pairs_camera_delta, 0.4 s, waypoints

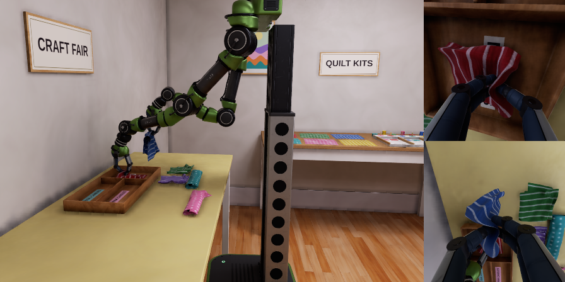R -331 -49 1966, -9 98 19, 99 10 -5, 0, tips 0 -7 145, 12 3 147, -12 4 147. L -446 161 1795, 18 97 17, -98 16 13, 0, tips 0 8 145, 12 -5 147, -12 -4 147. Base. Camera 1326, 1 -98 -18

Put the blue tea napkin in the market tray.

R: position x=+0 y=+0 z=+0 thumb thumb_x=+0 thumb_y=+16 thumb_z=-8 index index_x=+0 index_y=-13 index_z=-7 middle middle_x=+0 middle_y=-14 middle_z=-7 | L: position x=-8 y=+4 z=+1 grip=+1 thumb thumb_x=+0 thumb_y=-16 thumb_z=-8 index index_x=+0 index_y=+13 index_z=-6 middle middle_x=+0 middle_y=+14 middle_z=-7
